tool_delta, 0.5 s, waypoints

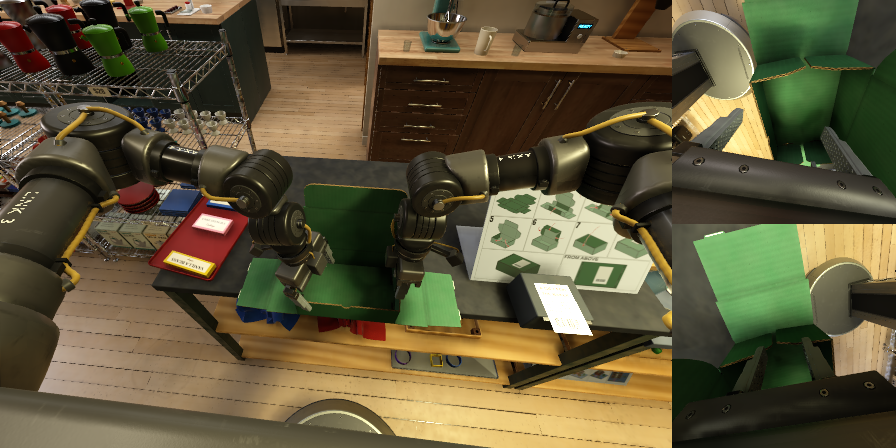R 149 569 298, -2 100 -9, -10 -9 -99, 49. L -40 539 287, 27 96 0, 41 -12 91, 108. Base. Camera 650, 0 76 64, 100 0 0

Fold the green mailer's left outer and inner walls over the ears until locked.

R501499508500500500501 L614442478493491573430 B500500500
